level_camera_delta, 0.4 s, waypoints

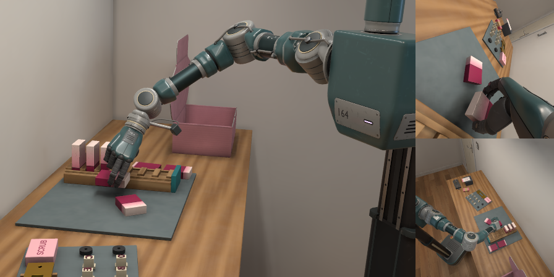R -219 531 1421, -38 92 10, -11 7 -99, 52, tips 15 6 125, 23 73 125, 6 73 125, -10 42 56, -22 42 51. Base. Camera 592, 1 28 96, 100 -5 0

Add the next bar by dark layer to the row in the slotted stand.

R503481517530457510485t501523498i499489498m500489496r500500500l500500500 B500500500
